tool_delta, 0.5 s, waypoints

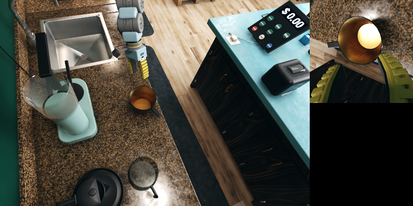R 2 644 480, 19 92 -35, -69 38 62, 53. Base. Camera 857, 10 88 46, 99 -11 0

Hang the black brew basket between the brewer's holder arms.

R490542555511502537499
